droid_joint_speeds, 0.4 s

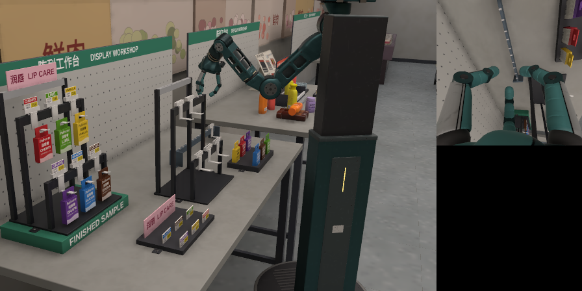R joints -76 36 103 -37 -102 -135, 271 474 286, 8 19 -98, -96 -23 -13, 43, tips 0 -30 152, 26 15 152, -26 15 153. Torso joints 803. Base. Camera -1676 795 700, 93 -19 -32, -19 -98 3

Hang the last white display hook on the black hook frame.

[0.26, -0.13, -0.23, 0.09, 0.28, 0.15, 0.70, 0.000, 0.000, 0.000, 0.000, 0.000, 0.000, 0.000, 0.000, 0.000, 0.000, 0.000, 0.000, 0.000]
